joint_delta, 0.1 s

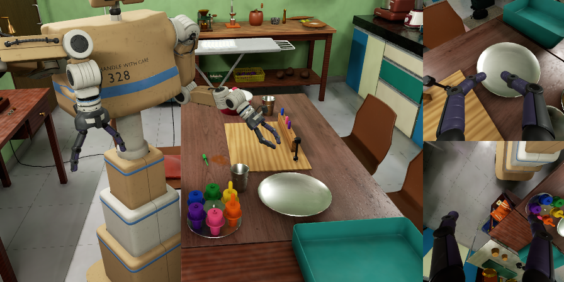R joints 116 43 -101 128 -84 19 85, 309 -269 361, 0 0 -100, 0 100 0, 126, tips 0 -74 146, 0 74 147. L joints -19 6 15 119 -9 -50 106, 397 407 176, 76 19 -62, 24 -97 0, 26, tips 0 22 146, 0 -21 146. Torso joints 615. Base. Camera 1178 -628 882, -65 59 -48, 68 74 -2

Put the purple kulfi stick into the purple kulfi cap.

L484503553487521513519501t500500500i500500500
